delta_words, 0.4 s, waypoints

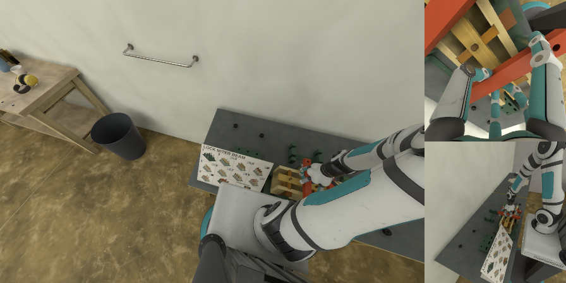R 487 736 199, 1 100 0, -95 1 31, 28, tips 0 -23 145, 89 -29 145, 12 18 145, -13 18 145, -91 -30 145. Base. Camera 950, 0 86 50, 100 0 0

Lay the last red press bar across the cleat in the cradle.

R down 10 near 1 close 15t500527483i500500500m498478489r503477488l500500500
